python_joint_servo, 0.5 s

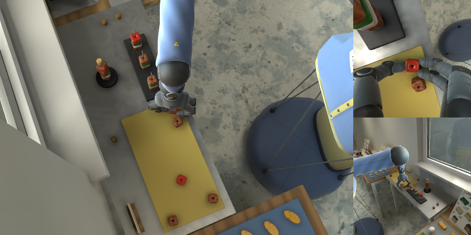R joints 106 27 -119 115 -65 4 5, 667 -87 12, 0 0 -100, -98 18 0, 28, tips 0 -26 158, 15 25 160, -15 24 160. Torso joints 624. Base. Camera 717 325 1342, -4 -28 -96, -99 15 0
arm.servo_j([1.842, 0.475, -2.071, 2.001, -1.138, 0.063, 0.086])
arm.gripper.move(0.028)
arm.move_thumb(0.000, -0.026, 0.158)
arm.move_index(0.015, 0.025, 0.160)
arm.move_middle(-0.015, 0.024, 0.160)
torso.move(0.624)
base.move(0.000, 0.000, 0.000)

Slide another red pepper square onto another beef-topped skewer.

arm.servo_j([1.968, 0.519, -2.044, 2.030, -1.190, 0.179, -0.004])
arm.gripper.move(0.012)
arm.move_thumb(0.000, -0.024, 0.157)
arm.move_index(0.015, 0.022, 0.160)
arm.move_middle(-0.015, 0.021, 0.159)
